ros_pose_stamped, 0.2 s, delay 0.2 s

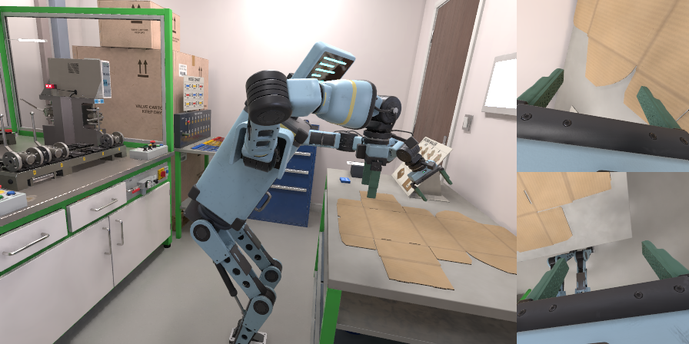R 398 -367 244, 0 0 -100, 0 -100 0, 110. L 762 155 114, 68 -1 -74, -73 -16 -67, 110. Base. Camera 252 -1210 485, -18 95 -26, 98 21 6
right_pose: {position: {x: 0.3983, y: -0.3668, z: 0.2443}, orientation: {x: -1.000, y: 0.000, z: 0.000, w: 0.000}}
right_gripper: {position: 0.1100}
left_pose: {position: {x: 0.7621, y: 0.1548, z: 0.1142}, orientation: {x: -0.708, y: 0.605, z: -0.279, w: 0.234}}
left_gripper: {position: 0.1100}
base: {forward: 0.0000, left: 0.0000, turn_left: 0.000}

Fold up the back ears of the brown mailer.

left_pose: {position: {x: 0.7396, y: 0.2007, z: 0.1057}, orientation: {x: -0.882, y: 0.396, z: -0.220, w: 0.130}}
